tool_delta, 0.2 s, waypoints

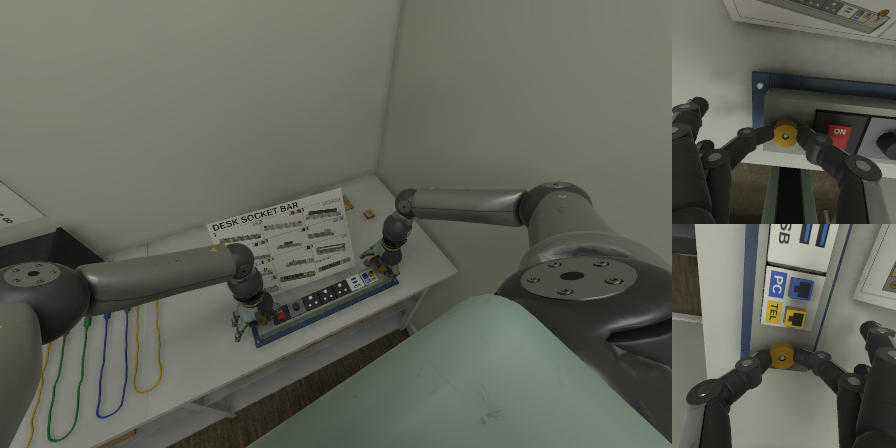R 158 779 453, -3 100 4, -62 -5 78, 18, tips 0 -20 144, 23 78 145, 0 16 145, -23 78 145. L -221 780 278, -4 100 -3, 90 5 43, 17, tips 0 20 144, 23 -77 145, 0 -15 145, -23 -78 145. Base. Head -30 50. Camera 841, 0 77 64, 100 0 0

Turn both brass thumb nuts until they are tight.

R501500499499499514485t500527487i500500500m500462477r500500500 L499499500500500513485t500474487i500499500m500539476r500500500 B500500500
